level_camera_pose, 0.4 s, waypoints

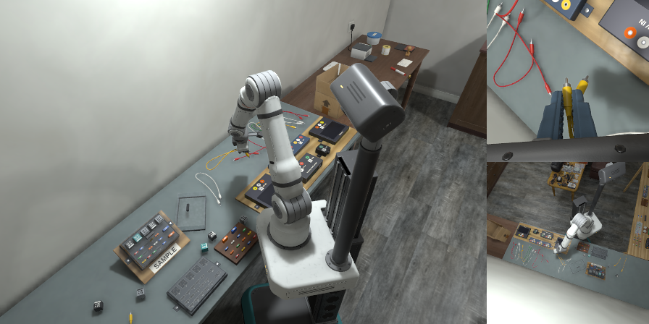R -28 1062 1235, 14 90 41, 4 41 -91, 9. Base. Camera 1279, -3 68 73, 100 4 0
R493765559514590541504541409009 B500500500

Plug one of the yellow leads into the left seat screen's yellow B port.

R500767546489592539498539408000
